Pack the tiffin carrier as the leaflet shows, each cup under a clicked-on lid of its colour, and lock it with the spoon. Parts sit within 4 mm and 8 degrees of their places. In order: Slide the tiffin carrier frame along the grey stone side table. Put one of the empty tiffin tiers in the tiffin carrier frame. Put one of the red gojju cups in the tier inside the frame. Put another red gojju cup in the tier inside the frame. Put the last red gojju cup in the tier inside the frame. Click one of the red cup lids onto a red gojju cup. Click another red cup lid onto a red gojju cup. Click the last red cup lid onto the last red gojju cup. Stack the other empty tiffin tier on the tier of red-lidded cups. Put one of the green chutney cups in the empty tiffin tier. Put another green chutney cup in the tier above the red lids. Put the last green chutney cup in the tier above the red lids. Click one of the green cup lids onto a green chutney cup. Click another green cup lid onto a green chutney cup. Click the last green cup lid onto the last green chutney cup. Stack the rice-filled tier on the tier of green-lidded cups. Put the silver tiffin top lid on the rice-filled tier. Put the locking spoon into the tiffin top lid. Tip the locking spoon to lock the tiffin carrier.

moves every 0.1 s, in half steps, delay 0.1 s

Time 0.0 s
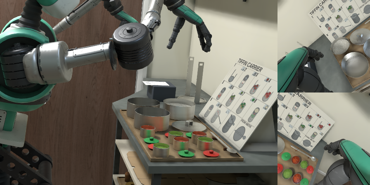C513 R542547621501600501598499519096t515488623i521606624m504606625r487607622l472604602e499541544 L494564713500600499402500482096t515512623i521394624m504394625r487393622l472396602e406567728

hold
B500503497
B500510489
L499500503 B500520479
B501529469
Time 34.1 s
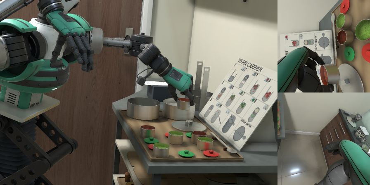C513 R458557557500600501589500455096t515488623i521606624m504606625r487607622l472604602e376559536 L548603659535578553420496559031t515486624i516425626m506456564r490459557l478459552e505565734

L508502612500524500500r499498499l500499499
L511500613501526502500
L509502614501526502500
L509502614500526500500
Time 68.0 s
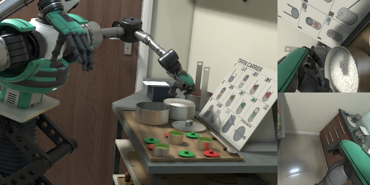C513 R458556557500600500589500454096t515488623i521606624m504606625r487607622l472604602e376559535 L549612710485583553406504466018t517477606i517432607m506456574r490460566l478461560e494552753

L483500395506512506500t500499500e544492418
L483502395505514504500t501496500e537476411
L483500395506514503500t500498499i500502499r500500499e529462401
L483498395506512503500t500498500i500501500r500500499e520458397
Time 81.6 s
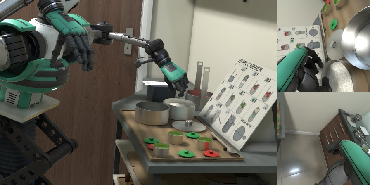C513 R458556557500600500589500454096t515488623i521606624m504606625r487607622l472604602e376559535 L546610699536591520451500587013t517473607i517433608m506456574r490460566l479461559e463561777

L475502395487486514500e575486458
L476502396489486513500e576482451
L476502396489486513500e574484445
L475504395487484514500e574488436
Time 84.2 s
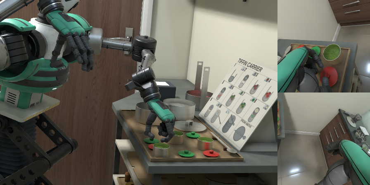C513 R458556557500600500589500454096t515488623i521606624m504606625r487607622l472604602e376559535 L523628609491599491418498558013t517473607i517433608m506456574r490460566l479461559e509567713

L500518500t501495500i501505500e501502497
L500514500t500490500i501510500
L500510500t500498499i500502499m500500499
Lt500502500i500501500m499500500
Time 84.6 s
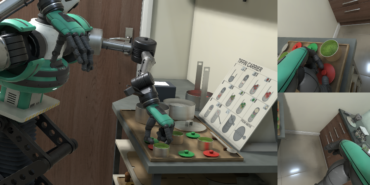C513 R458557557500600500589500454096t515488623i521606624m504606625r487607622l472604602e376559535 L523632609491599491418497558007t517469607i518438608m506456574r490460566l479461559e509568713

Lt500504499i500502499
Lt501499499i501506499m500500499r500500499l500499499
Lt500495498i501507498m500500497r500500497l501500497
Lt501494498i501507497l501500497
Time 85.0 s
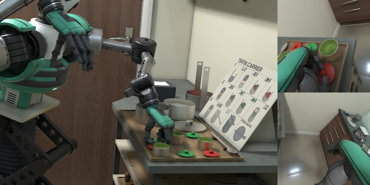C513 R458556557500600500589500454096t515488623i521606624m504606625r487607622l472604602e376559535 L523633609491599491418498558006t517470606i518441607m506456574r490460566l479461559e509568713

Lt501494498i501506498m500500497r500500497l501499497
Li501506498m500500497r500500497l501500497
Lt500494498i501507498m500500497l500500498
L501490502i501507497m500500497r500500497l500500498
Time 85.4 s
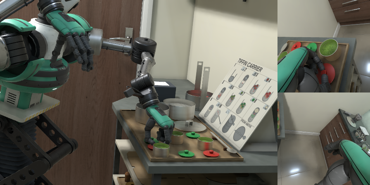C513 R458556557500600500589500454096t515488623i521606624m504606625r487607622l472604602e376559535 L523633609491599491418498558002t518467606i519443607m506456570r490460562l479460555e509568713

L500468504m500500497r500500497l500500498
L503446517
L508438539500498500500m500500497r499499498l500499498
L512440562e492466564
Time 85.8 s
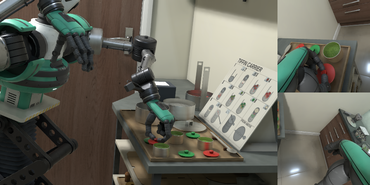C513 R458557557500600501589500454096t515488623i521606624m504606625r487607622l472604602e376559535 L523626611491599491418498558002t518466606i518443608m506456566r491460558l479461553e509566715

L517442580500498500500e485466579
L519452592500498500500m500499498r500499499l500499499e476476589
L519466599501496502500e469486593
L520480601e462492592
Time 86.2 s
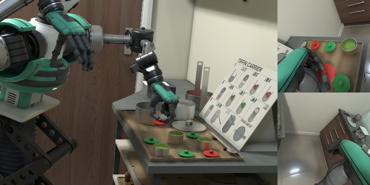C513 R458556557500600501589500455096t515488623i521606624m504606625r487607622l472604602e376559535 L527614627492599491417498556002t518466606i518443608m506456564r490459557l479459551e506559732

L522488605501498502500r500498499l500499500e454496590
L522492605500496500500e446500588
L522492605500496500500e440500582
L522492605
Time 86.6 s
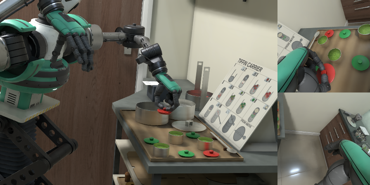C513 R458556557500600501589500455096t515488623i521606624m504606625r487607622l472604602e376559535 L531611649491599490416498554002t518466606i518443608m506455563r490457556l478458551e496559752

L520494606501496502500
L521494603
L521494603503496501500i502508495
L522494605
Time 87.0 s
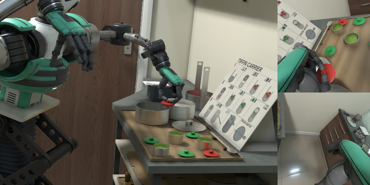C513 R458557557500600501589500455096t515488623i521606624m504606625r487607622l472604602e376559535 L536610671491599490414498552002t518466606i518443608m506455563r490457556l478458551e481559767

L522492605500498500500
L521492603500496500500
L521492603
L521492603500496500500
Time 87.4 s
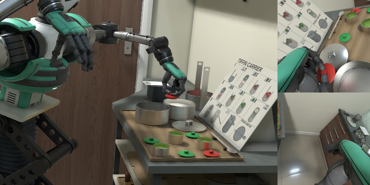C513 R458556557500600501589500455096t515488623i521606624m504606625r487607622l472604602e376559535 L541608694492599490413498549002t518466606i519443608m506455563r490457556l478458551e467560776

L521494603
L521494603501496502500e462506514
L522492605e469508510
L522494605500496500500e475506509
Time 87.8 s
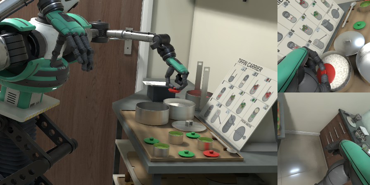C513 R458556557500600500589500454096t515488623i521606624m504606625r487607622l472604602e376559535 L545607717492599490412498547002t518466606i519443608m506455563r490457556l478458551e457561779

L521496603e481502506
L521506603500496500500e489502504
L520516601e494504501
L520524597502496499500
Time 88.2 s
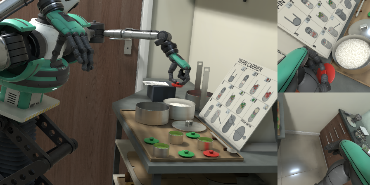C513 R458556557500600500589500455096t515488623i521606624m504606625r487607622l472604602e376559535 L550607739492599489411498545002t518466606i519443608m506455563r490457556l478458551e452562781

L518532586
L514530570500498500500
L510526551500498500500
L506516531
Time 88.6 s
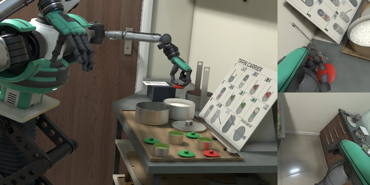C513 R458556557500600500589500454096t515488623i521606624m504606625r487607622l472604602e376559535 L554613758492599489410498543002t518466606i519443608m506455563r490457556l478458551e453562780

L502508512
hold
hold
hold
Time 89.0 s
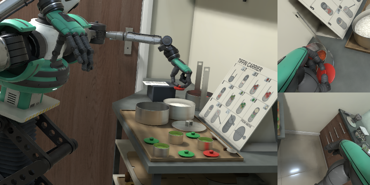C513 R458556557500600500589500454096t515488623i521606624m504606625r487607622l472604602e376559535 L555615762493599490410498543002t518466606i519443608m506455563r490457556l478458551e454562780

L524498494501500497500
L548496487500500496500
L557498484500500496500
L557498484t501496498
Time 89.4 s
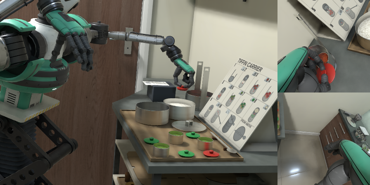C513 R458556557500600500589500454096t515488623i521606624m504606625r487607622l472604602e376559535 L560615761494599490410499543002t518466606i519443608m506455563r490457556l478458551e458562779

L555498483
L552500482499500498500
L545510486
L535520489
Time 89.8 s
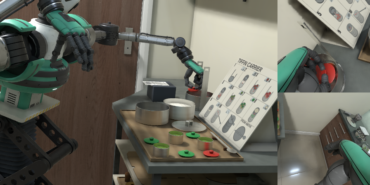C513 R458556557500600500589500455096t515488623i521606624m504606625r487607622l472604602e377559535 L572615757495599489410500543002t518467606i519443608m506455563r490457556l478458551e470561774

L518528492
L503532496
L496520500
L498506501
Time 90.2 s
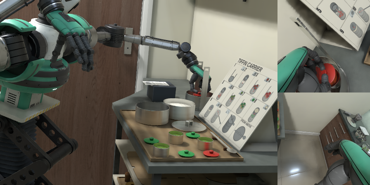C513 R459556557500600500589500455096t515488623i521606624m504606625r487607622l472604602e376559535 L577621755495599489410500543002t518467606i519443608m506455563r490457556l478458551e475562771

hold
hold
L499508498499500503500e505494497
L499516498498500505500
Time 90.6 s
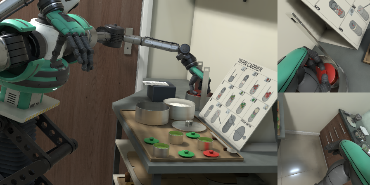C513 R458556557500600500589500454096t515488623i521606624m504606625r487607622l472604602e376559535 L577622755495599489410501543002t518467606i519443608m506455563r490457556l478458551e475563771

L500518500
L500520500499500503500
L500520500
L499520498
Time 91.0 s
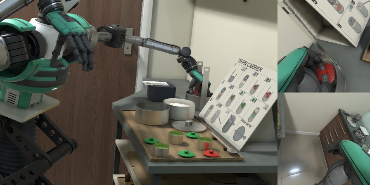C513 R458556557500600500589500455096t515488623i521606624m504606625r487607622l472604602e376559535 L577626755493599488409499542002t519467606i519443607m506455563r490457556l478458551e476562770

L497528499
L499534498501500502500
L499534498t499495498i500507498
L500532500
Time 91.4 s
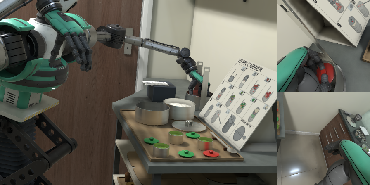C513 R457556557500600501589500455096t515488623i521606624m504606625r487607622l472604602e376559535 L576626755494599487409500542002t519466605i519442606m506455563r490457556l478458551e477563770

L500522500
L501512502
L501502502
L501494502
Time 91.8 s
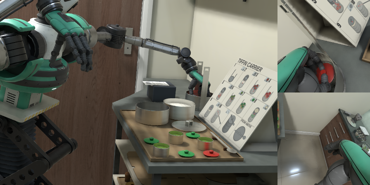C513 R458557557500600501589500454096t515488623i521606624m504606625r487607622l472604602e376559535 L576626755493599488409499542002t518466605i519442607m506455563r490457556l478458551e477563770

L500486500
L500482500
L500486500
hold
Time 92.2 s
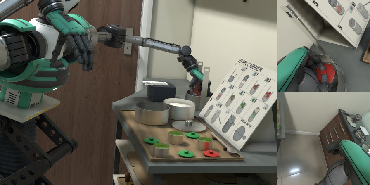C513 R458556557500600500589500454096t515488623i521606624m504606625r487607622l472604602e376559535 L577624755493599488409498542002t518466606i518442608m506455563r490457556l478458551e476562770

hold
hold
L497506499
L496512500t500497498i501506497
L496506500t500499499i500502499
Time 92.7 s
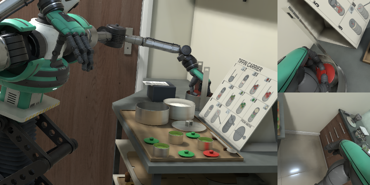C513 R458556557500600500589500455096t515488623i521606624m504606625r487607622l472604602e376559535 L576624755493599488409498542002t518466606i518442608m506455563r490457556l478458551e476562771

Lt500501500i500499500
L500496500t500502500i500499500
Lt500502500i500498499
Lt500503500i500498499
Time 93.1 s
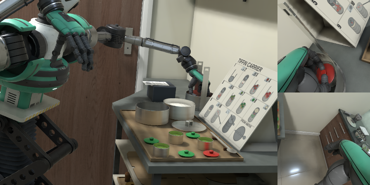C513 R458556557500600500589500455096t515488623i521606624m504606625r487607622l472604602e376559535 L576625755493599488409498542004t517467606i518441609m506455563r490457556l478458551e476562771

Lt500505501i499494500m500501504r500501502l500501501
Lt500503500m500501506r500502506l501502505
Lt500501500m500500506r500501505l500501503
Lm500500506r500501503l501502505
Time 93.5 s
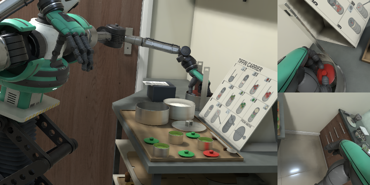C513 R458556557500600500589500454096t515488623i521606624m504606625r487607622l472604602e376559535 L576624755493599488409498542011t517472606i518436608m506456566r490458558l478459553e476562771

L498502501m500500506r500500502l500501504
Lr500500502
Lr500500502l500500502
Lr500500502
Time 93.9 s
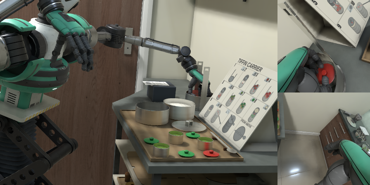C513 R458556557500600500589500454096t515488623i521606624m504606625r487607622l472604602e376559535 L576625755493599488409498542011t518471606i517435608m506456573r490459562l478461558e476563771

Lr500500502l501500501
L500486500t500502500i500499499
L500460500r500501501
L486448503t500501500r500501501
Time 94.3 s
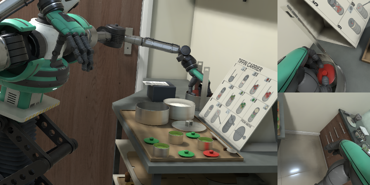C513 R458556557500600500589500454096t515488623i521606624m504606625r487607622l472604602e376559535 L576623755493599488409498542012t518472606i517434608m506456574r490459565l479461559e476562771

L463452512
L436466520
L410478523
L416482497503502498500
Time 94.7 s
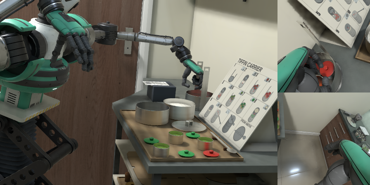C513 R458556557500600500589500455096t515488623i521606624m504606625r487607622l472604602e376559535 L566614758493599488409499542013t518473606i517434607m506456574r490460566l479461559e467561776

L449480446507504496500
L482482407510504497500
L502488389511504496500
L509494385512504493500
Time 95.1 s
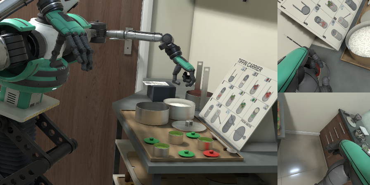C513 R458556557500600500589500454096t515488623i521606624m504606625r487607622l472604602e376559535 L557610746496600494410499544013t518473606i517434607m506456574r490460566l479461559e455561780

L510498387512504493500
L508502388512506493500
L510502387512506493500
L510502387513504490500e562496472
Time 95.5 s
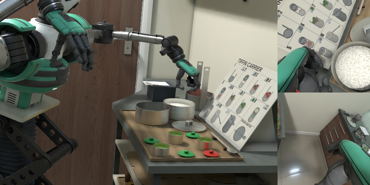C513 R458556557500600500589500454096t515488623i521606624m504606625r487607622l472604602e376559535 L559610721501600504412499547013t518473606i517434607m506456574r490460566l479461559e463561777

L510502387513504490500e567490465
L510502387511506491500
L508504388512506493500
L508502388514504492500
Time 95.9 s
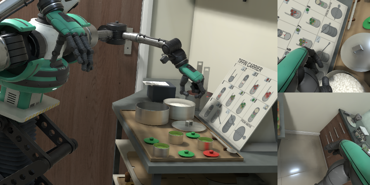C513 R458556557500600500589500454096t515488623i521606624m504606625r487607622l472604602e376559535 L561611697508599513414500551013t518473606i517434607m506456574r490460566l479461559e478559769

L510502387513504490500
L510504387511504491500e570486420
L508504388512504493500
L508500388513506490500
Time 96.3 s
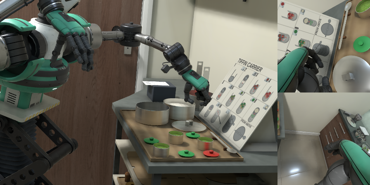C513 R458556557500600500589500455096t515488623i521606624m504606625r487607622l472604602e376559535 L563611673514597522415500553013t518473606i517434607m506456574r490460566l479461559e494558754

L508504388513506490500
L508504388511504491500
L508504388512504493500e535494386
L509504389514506492500e526494382
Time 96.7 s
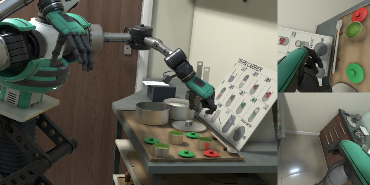C513 R458556557500600500589500454096t515488623i521606624m504606625r487607622l472604602e376559535 L565612649520593531417499556013t518473606i517434607m506456574r490460566l479461559e506557732

L509508389513506490500e515502379
L509518389511504491500e503510379
L508528392511504491500e493518376
L508538399511506491500e482528382
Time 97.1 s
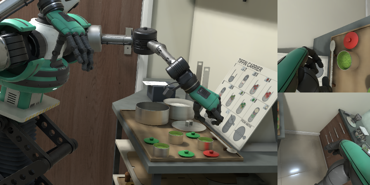C513 R458556557500600500589500454096t515488623i521606624m504606625r487607622l472604602e376559535 L568615625526588539419498558013t518473606i517434607m506456574r490460566l479461559e509557705

L508544411510506492500e473532389
L507542430508504493500e467536408
L505534451506504494500e471538431
L503524473504502495500e480530461
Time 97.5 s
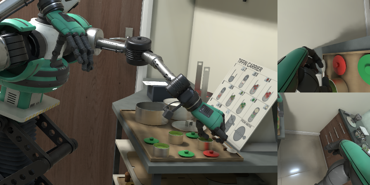C513 R458556557500600500589500455096t515488623i521606624m504606625r487607622l472604602e376559535 L569623607531584545421497561013t518473606i517434607m506456574r490460566l479461559e504564681

L503512489e489516485
hold
hold
hold
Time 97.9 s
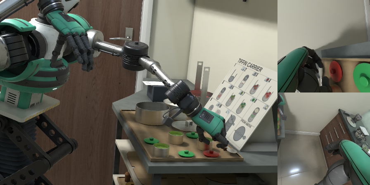C513 R458556557500600500589500455096t515488623i521606624m504606625r487607622l472604602e376559535 L569625605533583545421498561013t518473606i517434607m506456574r490460566l479461559e501568675

L498510501
L498522501
L498526501e497522499
L500522500t500497500i500502500e496524500
